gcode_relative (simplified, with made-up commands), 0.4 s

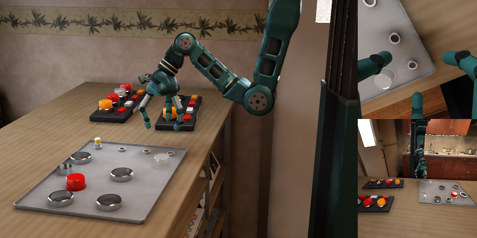R 414 -67 940, -1 -1 -100, -96 -29 1, 82, tips 0 -49 152, 43 25 153, -43 25 152. Base. Camera 390 1317 1405, -1 -95 -31, -100 2 -1

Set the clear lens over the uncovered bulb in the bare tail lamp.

G91 G1 X4.7 Y83.2 Z-18.3 A-0.2 B-0.5 C11.9 S82.7
